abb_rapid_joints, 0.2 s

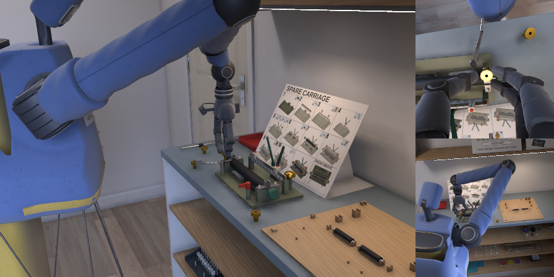R joints 120 24 -110 125 -69 18 97, 585 -21 98, 0 1 -100, -4 100 1, 25, tips 0 -24 177, 15 23 178, -15 23 178. Torso joints 588. Base. Camera 323 -1454 597, 13 94 -30, 99 -15 -5
MoveAbsJ [120.2,23.9,-109.6,124.9,-68.5,18.5,97.3], vmax, fine, tool0;
g_MoveTo 24.6;
Set_thumb [0.0,-24.5,176.6];
Set_index [15.2,22.6,178.2];
Set_middle [-15.2,22.6,177.9];
Set_torso [587.6];
Set_base [0.0,0.0,0.0];

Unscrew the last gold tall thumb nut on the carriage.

MoveAbsJ [119.1,24.2,-108.3,125.1,-69.8,17.8,122.3], vmax, fine, tool0;
Set_thumb [0.0,-24.6,176.5];
Set_index [15.2,22.1,178.1];
Set_middle [-15.2,22.0,177.8];
